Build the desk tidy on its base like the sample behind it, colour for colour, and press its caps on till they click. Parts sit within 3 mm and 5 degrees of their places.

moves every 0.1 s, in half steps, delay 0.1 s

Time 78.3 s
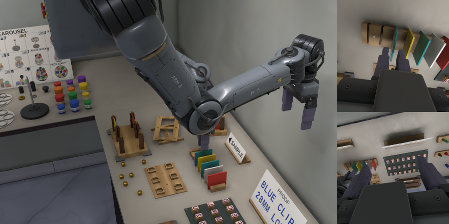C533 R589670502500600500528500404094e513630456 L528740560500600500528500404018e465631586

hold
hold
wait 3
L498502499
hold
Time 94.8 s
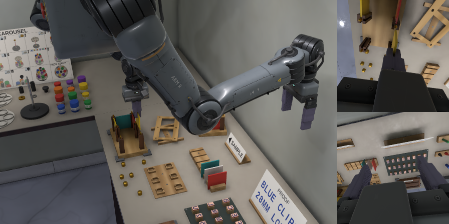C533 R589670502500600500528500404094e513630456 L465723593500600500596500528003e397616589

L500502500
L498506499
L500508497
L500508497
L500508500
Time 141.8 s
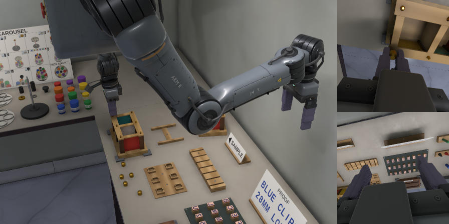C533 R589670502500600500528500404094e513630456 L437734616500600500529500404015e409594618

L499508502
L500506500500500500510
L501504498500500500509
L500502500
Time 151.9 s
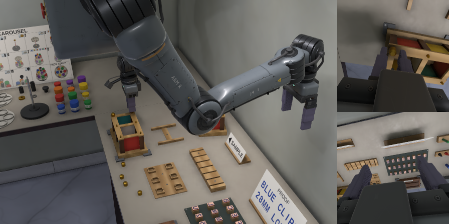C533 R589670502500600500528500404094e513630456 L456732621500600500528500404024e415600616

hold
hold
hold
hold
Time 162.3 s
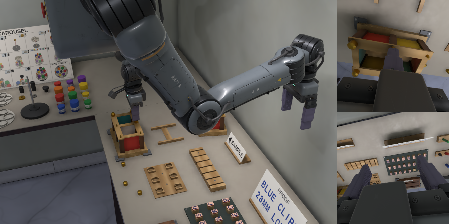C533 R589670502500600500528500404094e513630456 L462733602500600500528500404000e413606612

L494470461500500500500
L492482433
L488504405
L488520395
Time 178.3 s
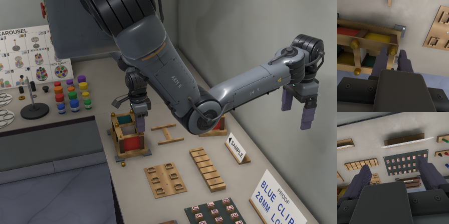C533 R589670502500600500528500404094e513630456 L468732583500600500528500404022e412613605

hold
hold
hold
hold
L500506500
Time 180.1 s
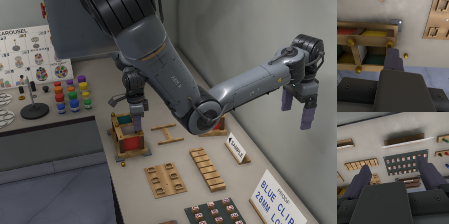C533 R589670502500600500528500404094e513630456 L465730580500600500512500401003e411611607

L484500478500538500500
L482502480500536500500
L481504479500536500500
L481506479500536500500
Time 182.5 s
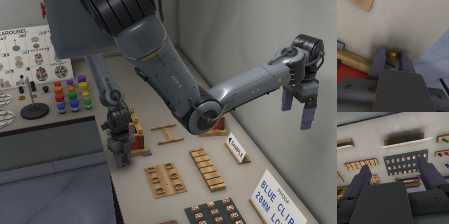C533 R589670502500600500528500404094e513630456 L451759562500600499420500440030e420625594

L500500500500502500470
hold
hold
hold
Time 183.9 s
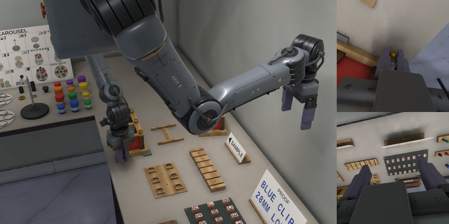C533 R589670502500600500528500404094e513630456 L450753563500600500422500437015e418623597

L498406523500476500500
L498412523500472500500
L500436524500470500500
L498464526500468500500
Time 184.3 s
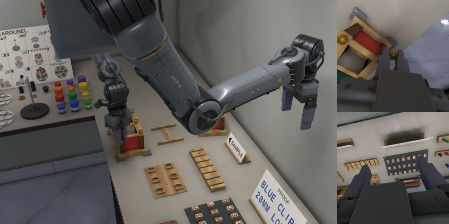C533 R589670502500600500528500404094e513630456 L450733569500600500438500421015e412607610

L496482529500464500500
L496494529500464500500
L497502528500468500500
L498508523500472500500
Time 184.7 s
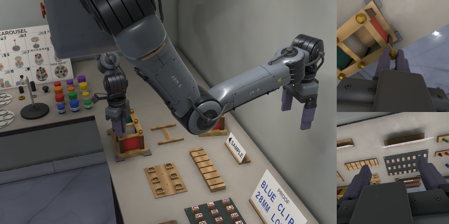C533 R589670502500600500528500404094e513630456 L449730574500600500458500409015e411604612

L498514516500482500500
L498516506
L502510501
hold
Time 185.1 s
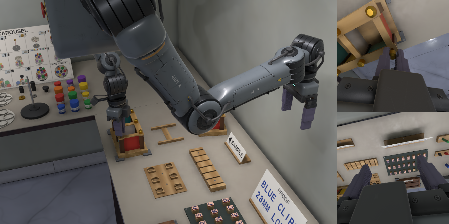C533 R589670502500600500528500404094e513630456 L448733577500600500468500405015e410604611

hold
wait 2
L500502500
L498506499
L500508497
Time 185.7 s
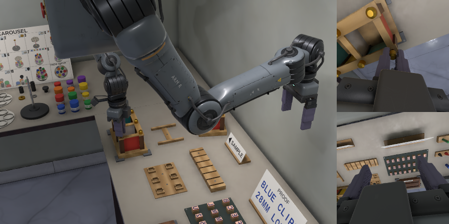C533 R589670502500600500528500404094e513630456 L449734577500600500468500405015e410605611

L500508500
L502508501
L500508500500500500510
L500506500500500500509
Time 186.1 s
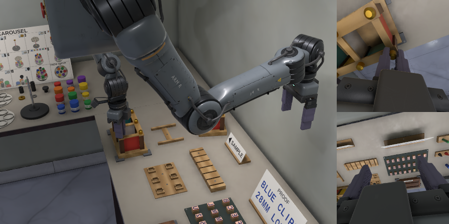C533 R589670502500600500528500404094e513630456 L449736577500600500468500405015e410606610

hold
hold
L500500500
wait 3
L500484500
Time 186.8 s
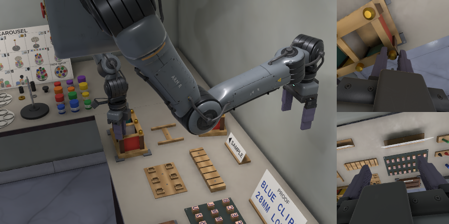C533 R589670502500600500528500404094e513630456 L449736577500600500468500405024e410606610

L500472500500500500476
L499480502
L498494499
hold
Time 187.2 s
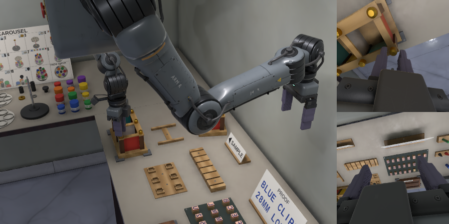C533 R589670502500600500528500404094e513630456 L449732577500600500468500405022e410604612

hold
hold
hold
L500506500
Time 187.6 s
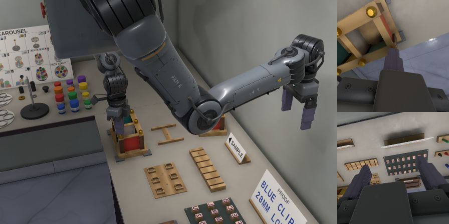C533 R589670502500600500528500404094e513630456 L448732577500600500468500405000e410604612

L498514499
L497516498
L497518498
hold
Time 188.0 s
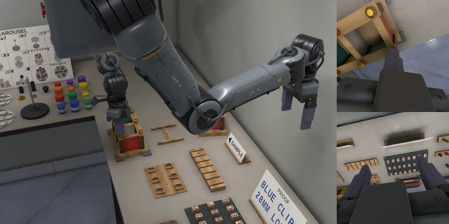C533 R589670503500600500528500404094e513630456 L448734577500600500468500405000e410604611

hold
L498492499
L500464500500500500540
L504428501500498500540
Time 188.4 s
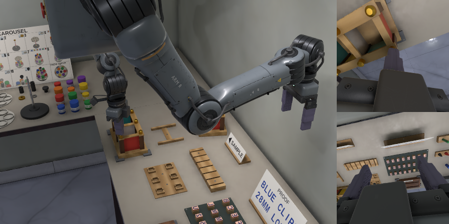C533 R589671502500600500528500404094e513630456 L448732577500600500468500405000e410604611

L502408501500500500540
L500416500500500500540
L498434499500500500540
L500464500500500500540
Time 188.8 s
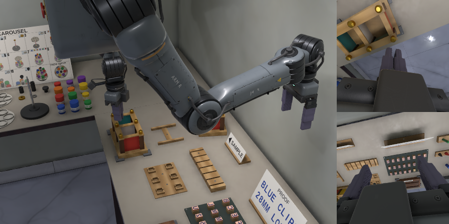C533 R589670502500600500528500404094e513630456 L448714577500600500468500405013e410592619

L500488500500500500540
hold
hold
hold
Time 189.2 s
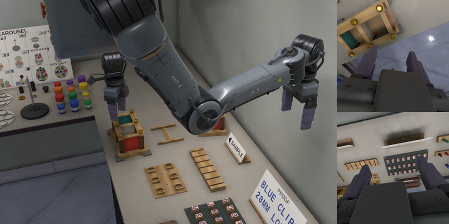C533 R589670502500600500528500404094e513630456 L448711577500600500468500405061e411588621

hold
hold
hold
hold
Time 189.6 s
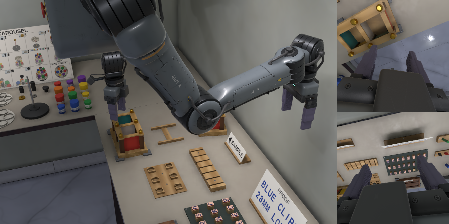C533 R589670502500600500528500404094e513630456 L448711577500600500468500405061e411588621

hold
hold
hold
hold
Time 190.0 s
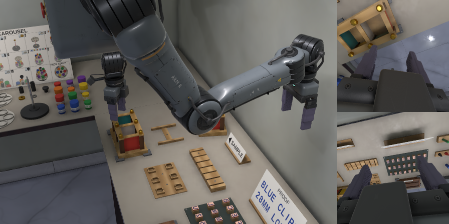C533 R589670502500600500528500404094e513630456 L448711577500600500468500405061e411588621

done
